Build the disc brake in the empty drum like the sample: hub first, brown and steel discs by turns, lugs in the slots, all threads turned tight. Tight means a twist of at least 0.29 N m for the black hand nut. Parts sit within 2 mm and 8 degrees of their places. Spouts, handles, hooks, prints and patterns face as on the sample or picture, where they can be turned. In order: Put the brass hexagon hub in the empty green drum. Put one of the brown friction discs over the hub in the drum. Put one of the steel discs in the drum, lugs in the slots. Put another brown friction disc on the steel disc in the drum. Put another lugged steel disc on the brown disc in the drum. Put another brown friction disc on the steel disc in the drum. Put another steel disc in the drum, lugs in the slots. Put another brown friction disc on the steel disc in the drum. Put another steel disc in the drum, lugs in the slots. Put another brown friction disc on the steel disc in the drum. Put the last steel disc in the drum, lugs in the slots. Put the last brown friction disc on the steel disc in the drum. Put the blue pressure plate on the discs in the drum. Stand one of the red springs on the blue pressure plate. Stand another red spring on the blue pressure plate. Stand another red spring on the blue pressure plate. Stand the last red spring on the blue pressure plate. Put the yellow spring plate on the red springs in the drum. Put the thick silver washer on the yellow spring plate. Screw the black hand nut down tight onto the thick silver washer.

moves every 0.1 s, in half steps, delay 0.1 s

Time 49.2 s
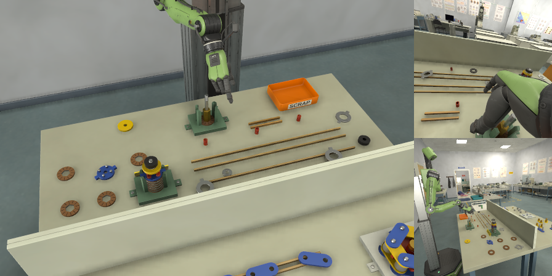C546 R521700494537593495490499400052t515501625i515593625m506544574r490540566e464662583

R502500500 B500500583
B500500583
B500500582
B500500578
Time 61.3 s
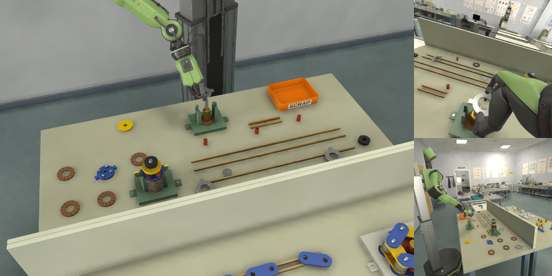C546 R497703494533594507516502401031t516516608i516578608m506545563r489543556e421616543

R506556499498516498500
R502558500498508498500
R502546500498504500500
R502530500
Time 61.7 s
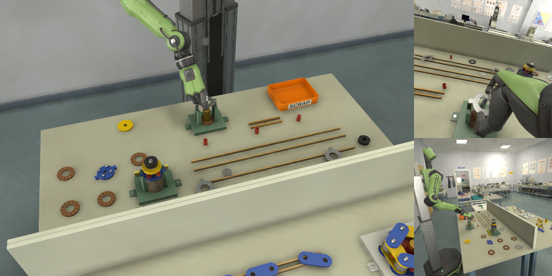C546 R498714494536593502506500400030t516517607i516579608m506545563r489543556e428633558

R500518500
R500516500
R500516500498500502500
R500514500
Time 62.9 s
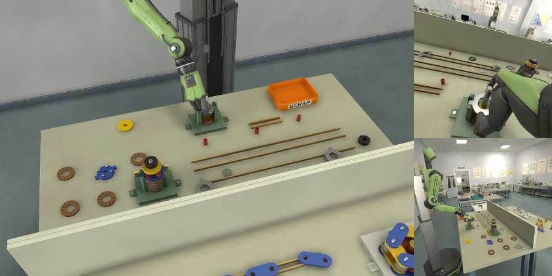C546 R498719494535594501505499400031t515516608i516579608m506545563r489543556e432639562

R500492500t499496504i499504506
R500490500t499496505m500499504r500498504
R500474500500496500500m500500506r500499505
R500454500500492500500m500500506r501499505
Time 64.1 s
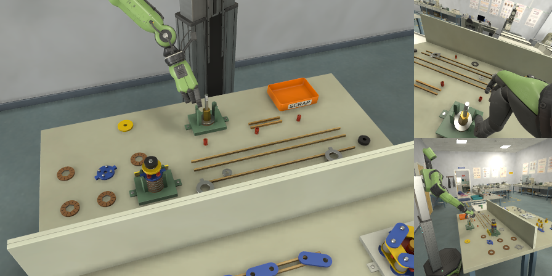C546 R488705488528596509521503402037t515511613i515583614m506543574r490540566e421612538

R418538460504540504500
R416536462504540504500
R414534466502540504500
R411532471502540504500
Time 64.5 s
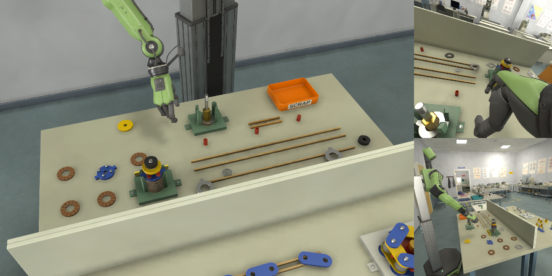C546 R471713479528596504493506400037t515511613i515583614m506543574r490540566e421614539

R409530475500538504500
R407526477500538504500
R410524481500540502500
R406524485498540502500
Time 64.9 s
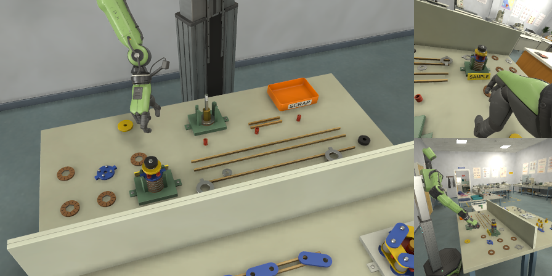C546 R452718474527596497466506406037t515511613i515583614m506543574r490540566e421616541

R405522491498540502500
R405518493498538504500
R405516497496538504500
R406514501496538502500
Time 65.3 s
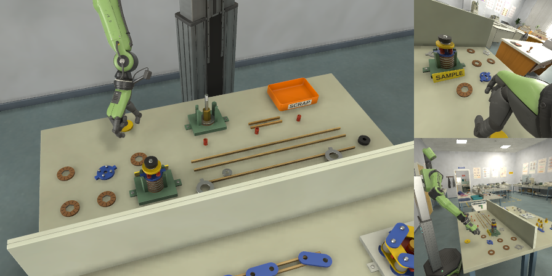C546 R432723472523597489442505419037t515511613i515583614m506543574r490540566e422619543

R410512505496536502500
R418508508496532502500
R438506508496526502500
R458504506496518502500
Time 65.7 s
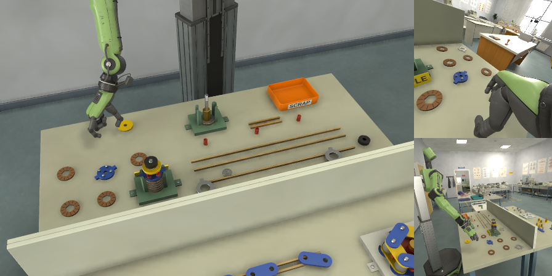C546 R414725473519596481424502435037t515511613i515583614m506543574r490540566e423621544

R480502502
hold
hold
hold
B500500505
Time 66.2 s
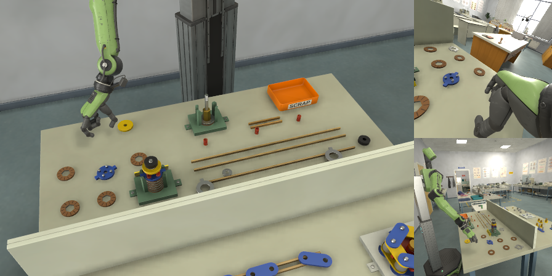C546 R410725474517596479420501440037t515511613i515583614m506543574r490540566e423622545

B500500519
B500500538
R504498498 B500500554
B500500559
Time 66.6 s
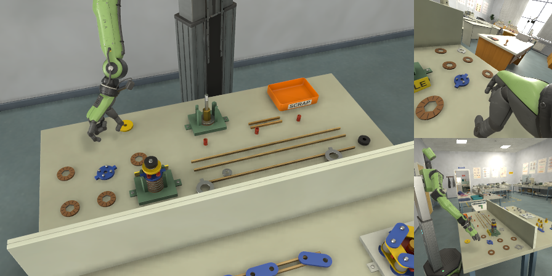C546 R419725467518596480425501434037t515511613i515583614m506543574r490540566e427622540

R504500500 B500500553
B500500538
B500500517
R496498502
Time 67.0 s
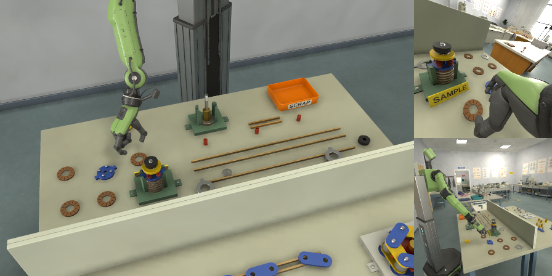C546 R440725455520596483434500425037t515511613i515583614m506543574r490540566e437622528

R494500503
R498500500500500500500
hold
R502498500
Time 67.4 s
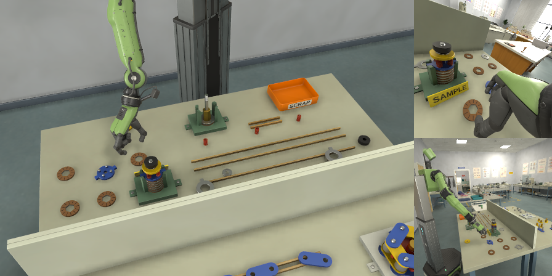C546 R439725455520596483434500425037t515511613i515583614m506543574r490540566e438622528

hold
hold
hold
R500508500
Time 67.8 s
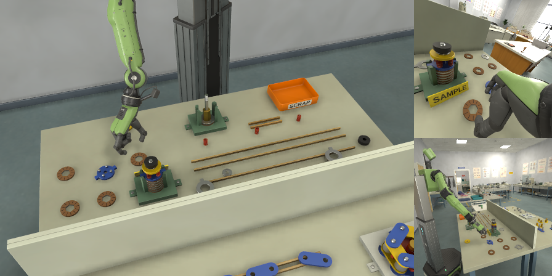C546 R439725455520596483434500425037t515511613i515583614m506543574r490540566e438622528

R502516498
R502514500
R502506500
hold
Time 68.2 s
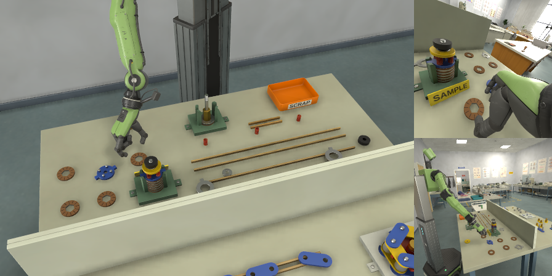C546 R439728455520596483434500425037t515511613i515583614m506543574r490540566e439625528

hold
hold
R507512493498502500500
R513524487498504498500
R517534486498504498500
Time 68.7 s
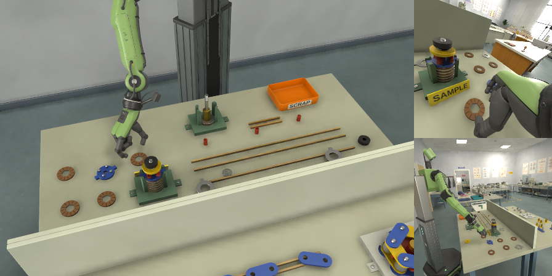C546 R440729454520596482433500426037t515511613i515583614m506543574r490540566e440626529

R513536489
R507532493500502500500
R502522498
R500510500
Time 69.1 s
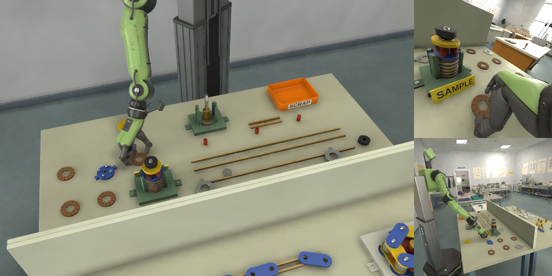C546 R442736452521596481432500427037t515511613i515583614m506543574r490540566e447635529

hold
R500502500t500499500
hold
Rt501503496i501496494
R500506500t501505494i501495493
R500508498i501496495
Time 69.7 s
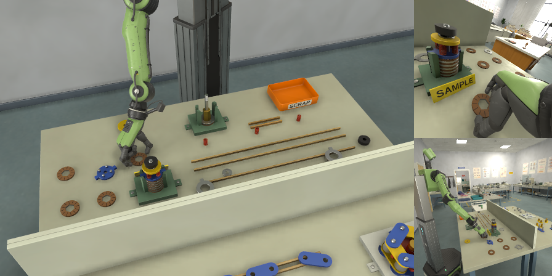C546 R442737452521596481432500427035t515512612i515581613m506543574r490540566e448637529

R500508500t500503497i500496498
R500508500t500501500i500499500
Rt499503500i500496500m500500499r500500498
Rt499504500m500500497r500500497
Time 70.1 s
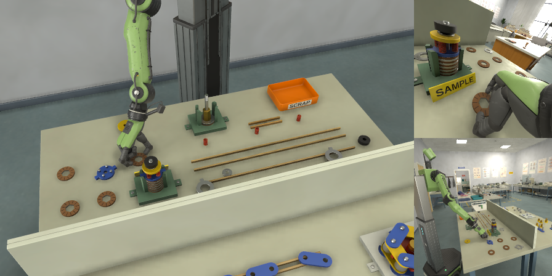C546 R442738452520596481432500427030t516516607i516578607m506543574r490540566e450638529

hold
R500504502m500500497r500500497
R500498502m500500497r500500497
R500486500500498500500
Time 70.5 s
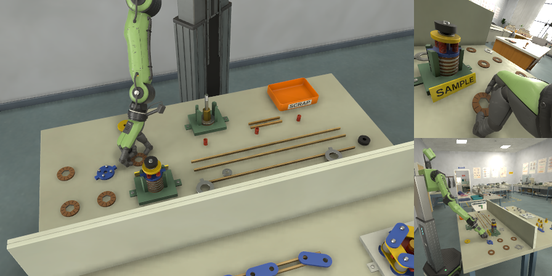C546 R442738452520596481432500427030t516516607i516578607m506544571r490541563e450638529

R500468500500492500500m500500497r500500497
R502452500500484500500
R516454502502474502500m500500497r500501498
R530462503504468502500
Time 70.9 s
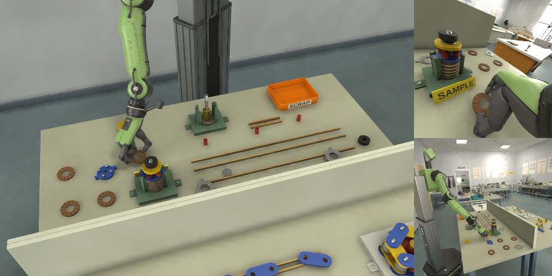C546 R442732452521596482436500423030t515516608i516578608m507544567r490541559e444632529

R541474504504464502500
R543480504504462502500i501495498m500501498r500501498
R543482508504462502500
R543482512504462502500
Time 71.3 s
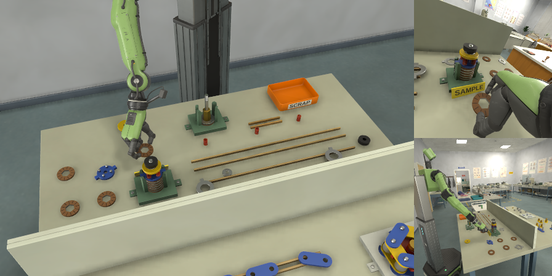C546 R449726453523597490456501410030t515516608i516578608m507544565r490542558e440624527

R544484516504462502500
R544484518504462502500
R544484520504462502500
R544484522504462500500
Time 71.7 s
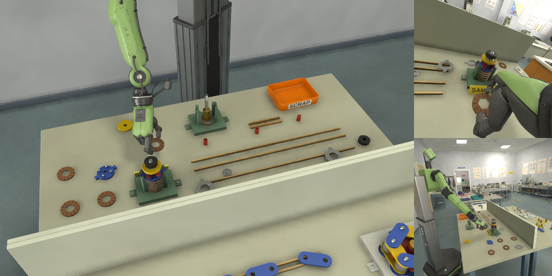C546 R458723456523597499482503402031t515516608i516578608m507545564r490542556e438619525

R543486526504462500500
R543486530504462500500
R544486534504462500500
R544486534504464500500
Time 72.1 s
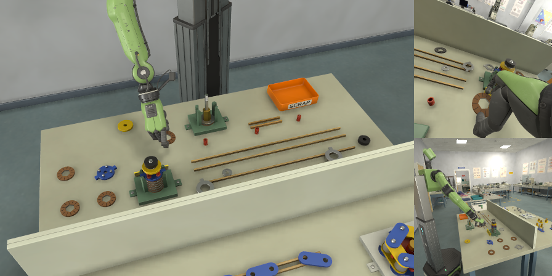C546 R467720461522597507509506401031t515516608i516578608m507545564r490542556e436614522

R542486536504464498500
R540484538504462498500
R538486540504464498500
R534488537502468498500
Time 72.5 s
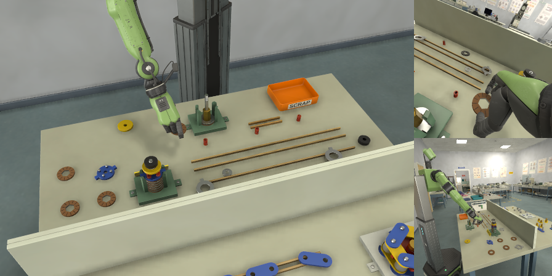C546 R476717469520597515535507406031t515516608i516578608m507545564r490542556e436610520

R525490530502478498500
R516492521502484498500
R507494511
R502498504
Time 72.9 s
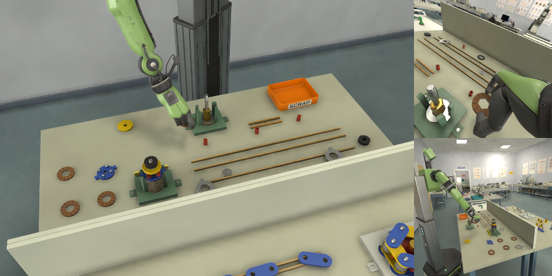C546 R481716475518596520551508414031t515516608i516578608m507545564r490542556e436607518

hold
hold
R500498500
R500490500t501505499i500496500e502488496
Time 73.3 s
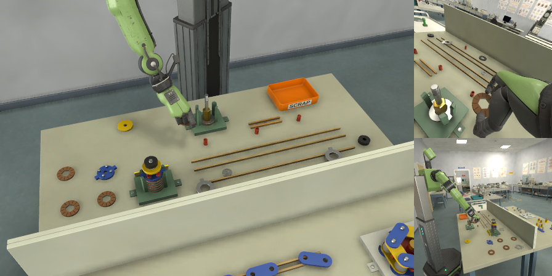C546 R481715476518596520551508415031t515516608i516578608m507545564r490542556e436607519

R500474500e502472496
R500456500e502456496
R500448502e501448494
R500448502e502448496
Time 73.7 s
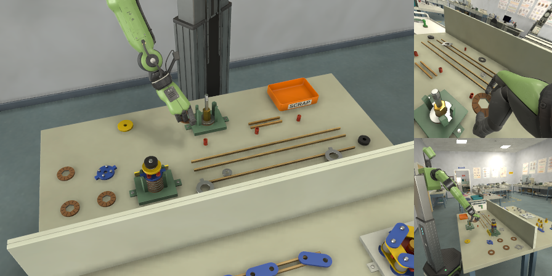C546 R481711475518596520551508415031t516516608i516578608m507545564r490542556e436602518

R500458502e498458502
R498474502e498474502
hold
hold
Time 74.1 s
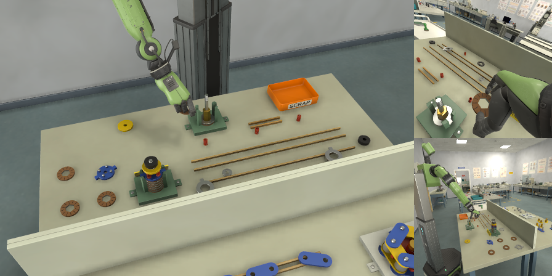C546 R481702476518596520551508415031t516516608i516578608m507545564r490542556e436593518

hold
hold
R502498500
B500500503
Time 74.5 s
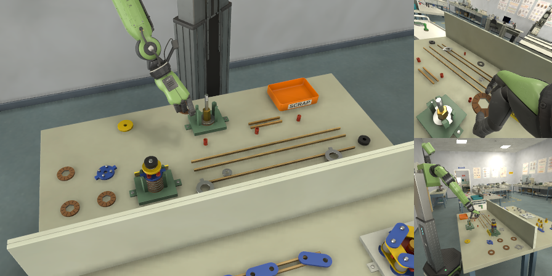C546 R481702476518596520551508415031t516516608i516578608m507545564r490542556e436593518

B500500512
B500500520
B500500519
hold
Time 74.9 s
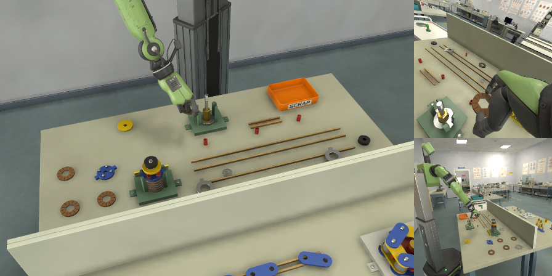C546 R485702475518596520554508416031t516516608i516578608m507545564r490542556e438593516

hold
hold
R503500512500494498500 B500500500
R508500523500486496500
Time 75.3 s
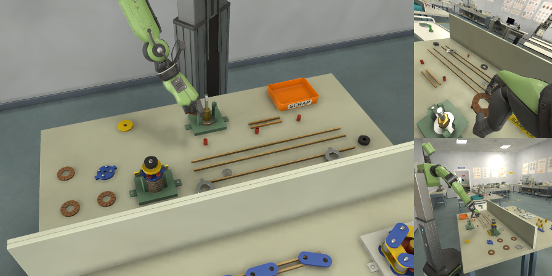C546 R487702474517596521555508417031t516516608i516578608m507545564r490542556e440593515

R516498537501478494500
R517496547501474492500
R517496551499474492500
R517494547499476492500
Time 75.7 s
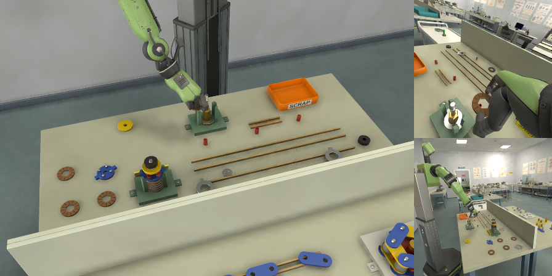C546 R490702481518596523566506425031t516516608i516578608m507545564r490542556e439593516

R513494535499480494500
R509496525499486494500
hold
R500498504
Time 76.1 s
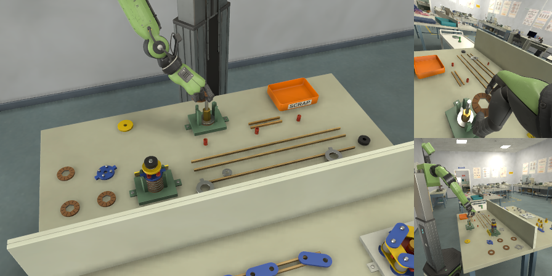C546 R493701489519595525576502435031t516516608i516578608m507545564r490542556e438593517

R500498500
hold
hold
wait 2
R511502513500502498500
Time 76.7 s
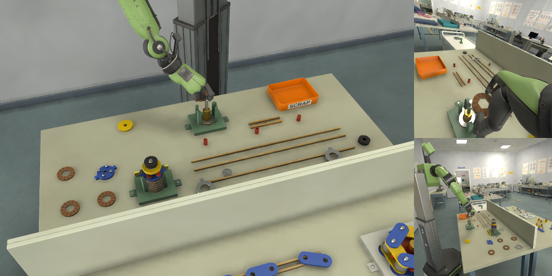C546 R493701489519595525577502436031t516516608i516578608m507545564r490542556e438593517

R523506526498506498500
R527514530498514498500
R520520524500522498500
R512524515502528498500t499504499i501495498
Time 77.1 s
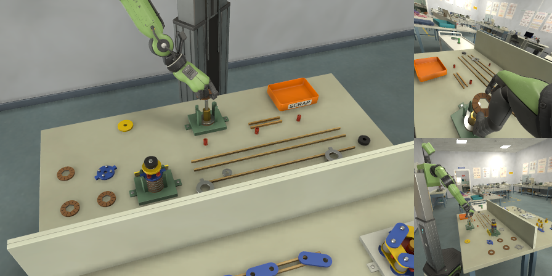C546 R497703493522595523572500431031t516516608i516578608m507545564r490542556e437596521

R505526506504532500500
R500528500508534499500
R498528498508534499500
R498534500504528500500
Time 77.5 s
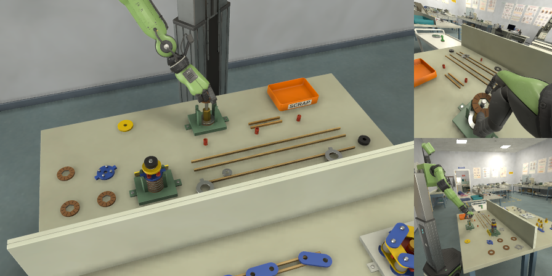C546 R498708494528594521555503417031t515516608i516578608m507545564r490542556e436604530

R500540502498522500500
R500536502496514500500
R500524502496508500500
R502518500
